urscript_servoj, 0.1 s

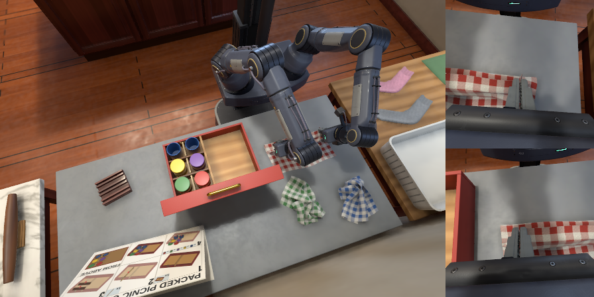R joints -27 55 -25 66 6 99 10, 467 -98 873, -55 0 -83, 0 100 0, 2. L joints -16 53 -3 65 -7 99 21, 469 96 871, -55 0 -84, -1 100 0, 2. Torso joints 410. Base. Camera 759 -421 1730, -37 10 -93, 29 96 -2
servoj([-0.4632, 0.9530, -0.4295, 1.1471, 0.1101, 1.7283, 0.1695]) # right
rq_move(251) # right
servoj([-0.2707, 0.9233, -0.0457, 1.1384, -0.1203, 1.7275, 0.3649]) # left
rq_move(250) # left
set_torso([0.410])
set_base([0.000, 0.000, 0.0000])

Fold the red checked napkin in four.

servoj([-0.4322, 1.0178, -0.4226, 1.0634, 0.1138, 1.7563, 0.1654]) # right
rq_move(255) # right
servoj([-0.2539, 0.9907, -0.0480, 1.0515, -0.1211, 1.7592, 0.3480]) # left
rq_move(255) # left
set_base([0.000, 0.000, 0.0004])
